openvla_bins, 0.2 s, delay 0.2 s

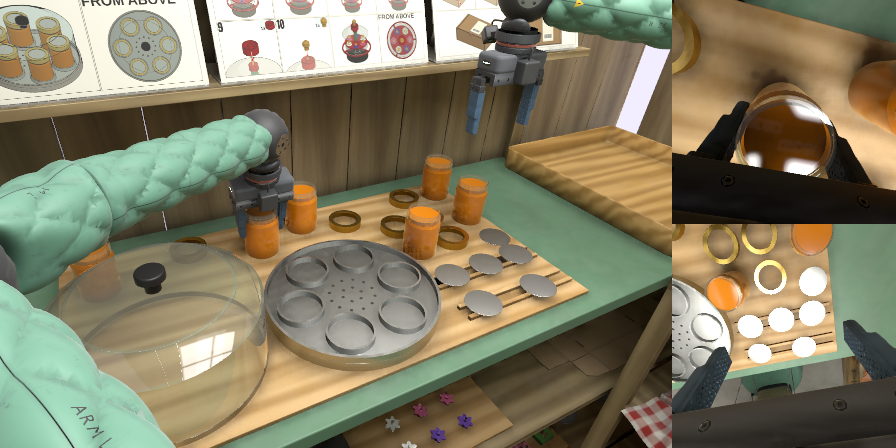R 290 -183 815, -3 84 54, 89 -22 39, 110. L -148 4 902, -12 72 68, 89 -22 39, 66. Base. Camera 559, 3 -84 -54

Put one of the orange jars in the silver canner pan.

101 159 143 128 128 128 190 141 124 103 128 128 128 130 128 128 128
